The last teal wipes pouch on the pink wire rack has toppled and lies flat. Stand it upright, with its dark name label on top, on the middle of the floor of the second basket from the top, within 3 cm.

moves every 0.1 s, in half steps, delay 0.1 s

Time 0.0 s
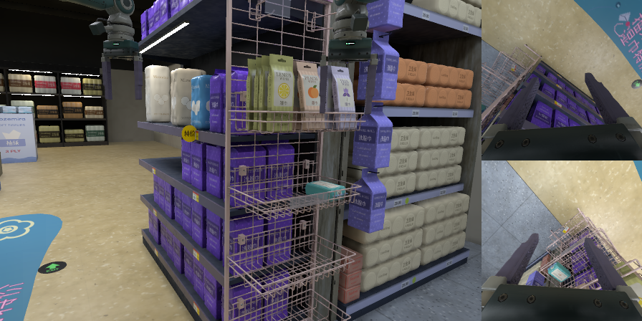C509 R555502415500600500403500524080e564445360 L421495461500600500403500524080e393430413

hold
R500502500 L500502500
R500508500e500508500 L500508500e500508500
R500516500e500516500 L500516500e500516500
R500522500e500524500 L500522500e500524500
R500530500e500532500 L500530500e500530500
R500538500e500540500 L500538500e500538500
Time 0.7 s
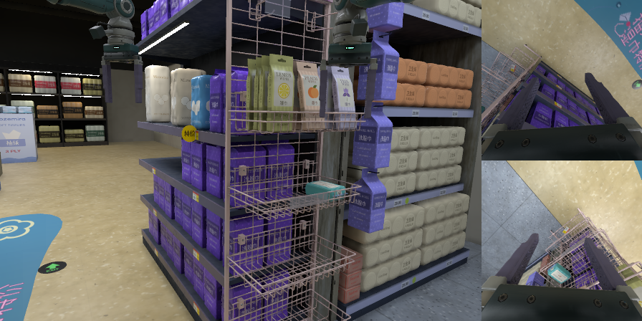C509 R555505415500600500403500524080e564447360 L421498461500600500403500524080e393433413

R500546500e500544500 L500544500e500544500
R500552500e500546500 L500550500e502548500
R500556500e498548498 L500556500e502550500
R500552500e498546498 L500554500e502548500
R500546500e500546500 L500548500e500546500
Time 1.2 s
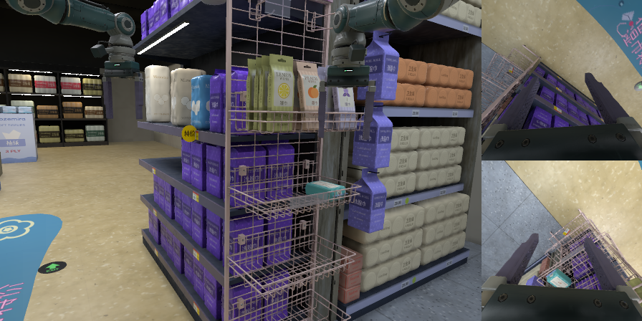C509 R555517415500600500403500524080e564458360 L421509461500600500403500524080e393444413

R500546500e500546500 L500546500e500546500
R500546500e500546500 L500546500e500546500
R500544500e500544500 L500544500e500544500
R500544500e500544500 L500544500e500544500
R500542500e500544500 L500544500e500544500
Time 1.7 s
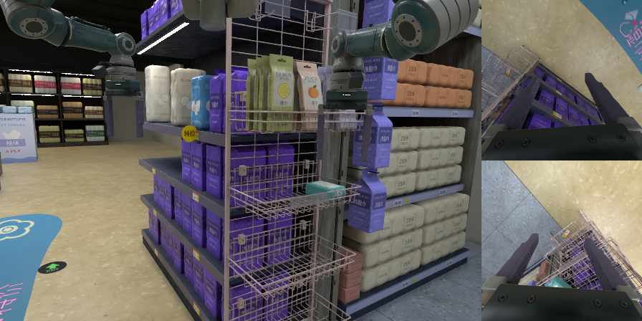C509 R555528415500600500403500524080e564469360 L421521461500600500403500524080e393455413

R500542500e500544500 L500542500e500544500
R500544500e500544500 L500544500e500544500
R500546500e500544500 L500544500e500544500
R500544500e500544500 L500544500e500544500
R500542500e500544500 L500542500e500544500
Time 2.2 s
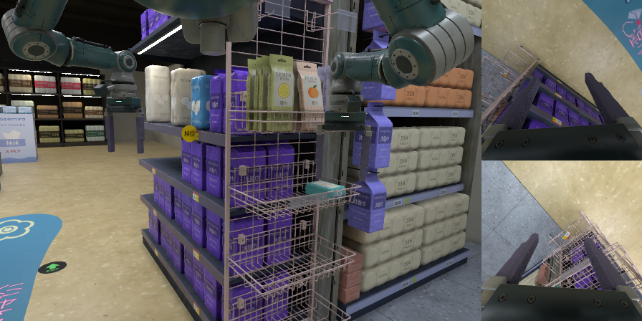C509 R555539415500600500403500524080e564480360 L421532461500600500403500524080e393466413

R500542500e500544500 L500542500e500544500
R500542500e500544500 L500542500e500544500
R500542500e502544500 L500542500e500544500
R500546500e500546500 L500546500e500546500
R500546500e500546500 L500546500e500544500
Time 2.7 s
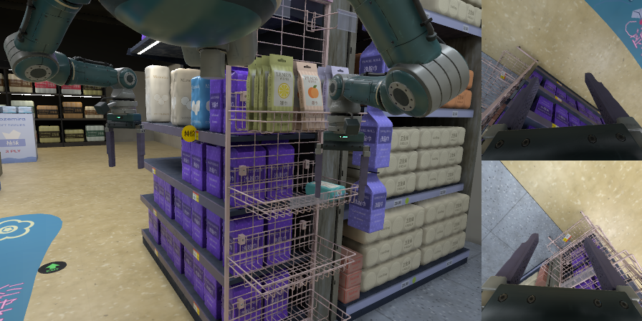C509 R555550415500600500403500524080e564491360 L421543461500600500403500524080e393477413

R500548500e500546500 L500548500e500546500
R500544500e500546500 L500544500e500544500
R500546500e500546500 L500546500e500546500
R500546500e500546500 L500546500e500546500
R500546500e500546500 L500546500e500546500
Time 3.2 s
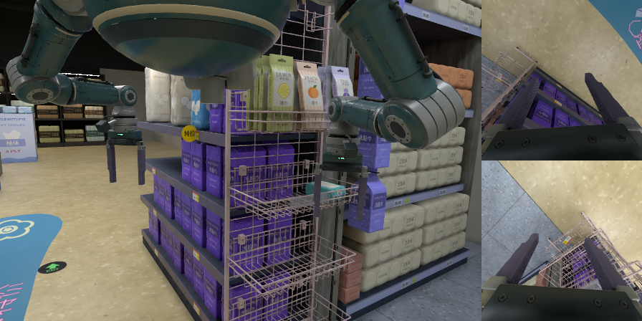C509 R555561415500600500403500524080e564503360 L421554461500600500403500524080e393488413

R500544500e500546500 L500546500e500546500
R500542500e500544500 L500544500e500544500
R500544500e500544500 L500544500e500544500
R500546500e500544500 L500544500e500544500
R500546500e500544500 L500544500e500544500
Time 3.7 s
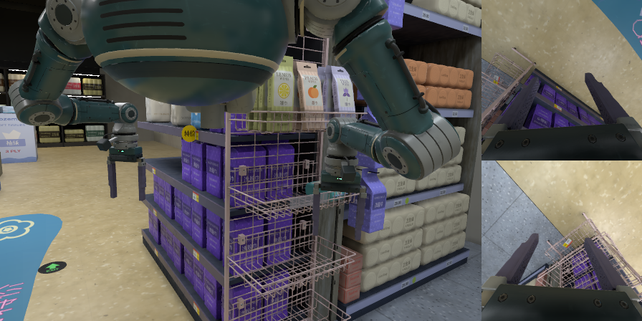C509 R555572415500600500403500524080e564514360 L421566461500600500403500524080e393500413

R500544500e500544500 L500544500e500544500
R500544500e500544500 L500544500e500544500
R500542500e500544500 L500542500e500544500
R500538500e502542502 L500538500e498542500
R500534500e502544502 L500534500e496540501
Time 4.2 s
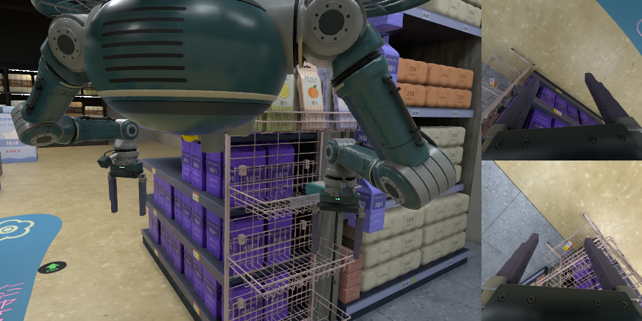C509 R555584415500600500403500524080e564525360 L421576461500600500403500524080e393511413

R500526500e502536502 L500528500e496534501
R500518500e502524502 L500518500e498522500
R500510500e500510502 L500510500e500512500
hold
hold
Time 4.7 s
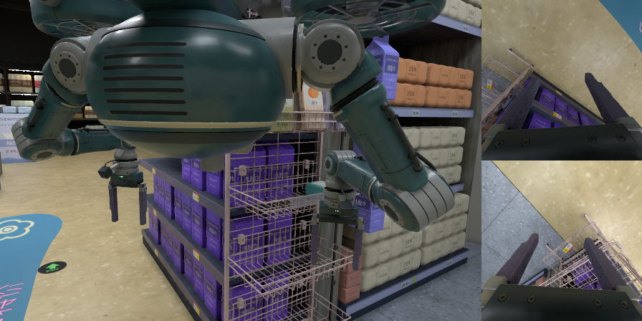C509 R555589415500600500403500524080e565532360 L421582461500600500403500524080e393518413

R500502500
L500502500
R500502500
E498499
E481491
E454479
E426466
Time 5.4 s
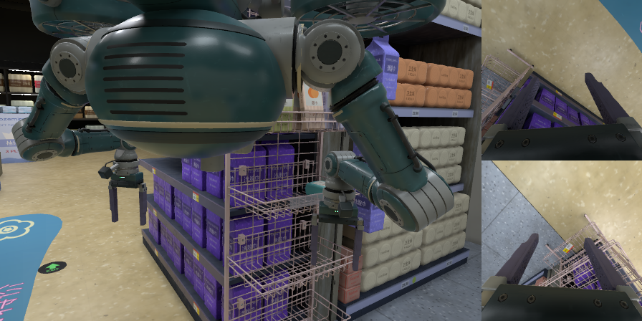C509 R555590415500600500403500524080e564532360 L421582461500600500403500524080e393518413

E413460
E423464
E450477
hold
hold
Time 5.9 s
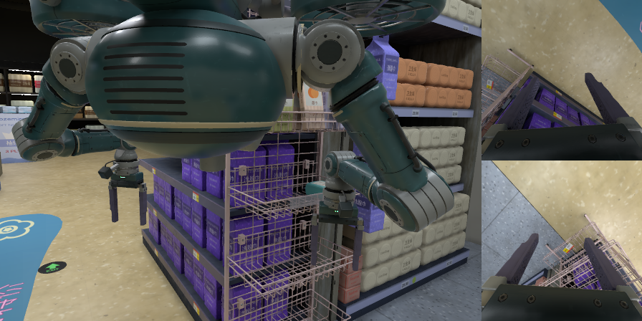C509 R555590415500600500403500524080e564532360 L421582461500600500403500524080e393518413

hold
hold
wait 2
R505486511506498501460
R512468526513494501460
R520448545523490501460
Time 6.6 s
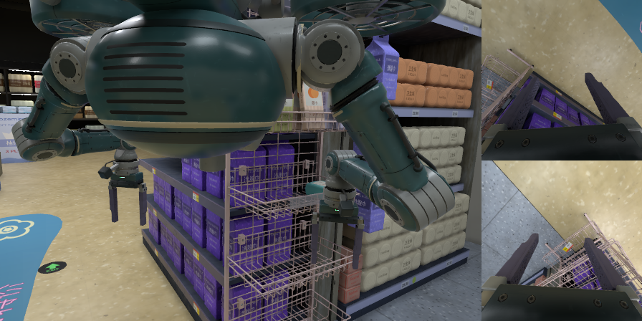C509 R556588416500600502403499523080e565532360 L421582461500600500403500524080e393518413

R524434557531488502500
R527426564534486503460
R529424568536484501500
R528428573536484501500
R528432576537484503500
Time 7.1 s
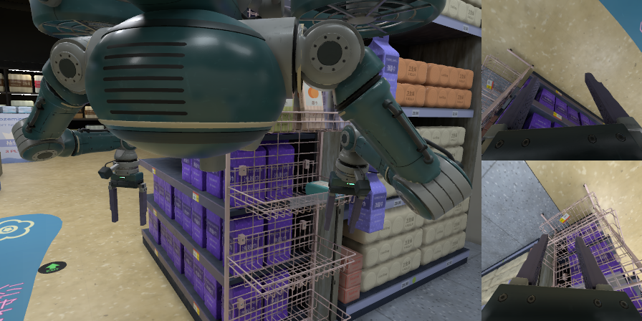C509 R562571431497596528401493511042e570528360 L421583461500600500403500524080e393518413

R526436580536486501500
R525440586537486500500
R524446594537486500500
R522450602536484499500
R519460608535484497500
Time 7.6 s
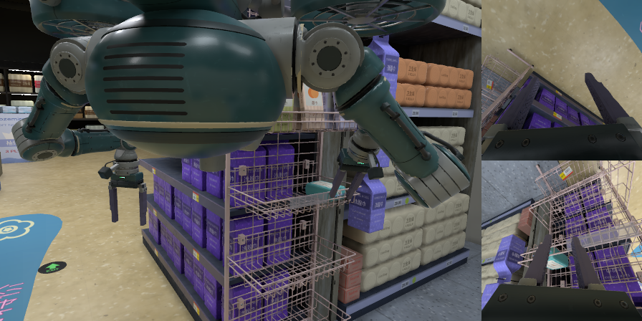C509 R568556452490583555400491495034e573525365 L421583461500600500403500524080e393518413

R515470613533486498500
R512484615530488498500
R506494614528488497500
R502508612525490497500
R498518603522492496500
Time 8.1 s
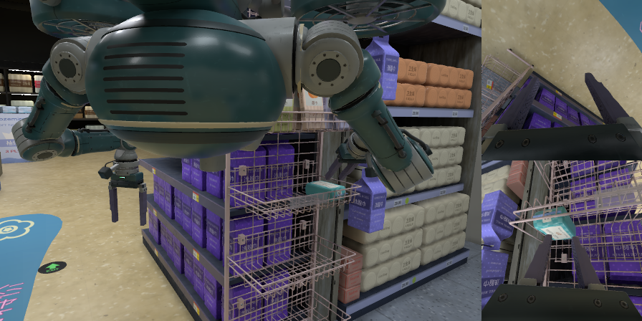C509 R572550480484566573402496482034e570524381 L421583461500600500403500524080e393518413

R495522578515494497500
R492520550510496497500
R496514525
hold
R500502500
